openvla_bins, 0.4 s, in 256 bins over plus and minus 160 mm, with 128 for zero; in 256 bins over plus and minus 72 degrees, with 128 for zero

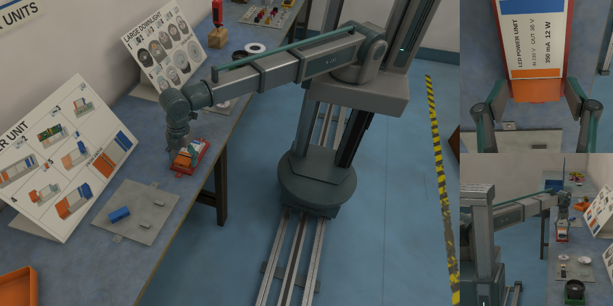R -154 22 1008, 0 69 72, 94 25 -24, 68. Base. Camera 780, 0 -69 -72

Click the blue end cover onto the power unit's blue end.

127 121 119 128 128 128 179 128 128 128
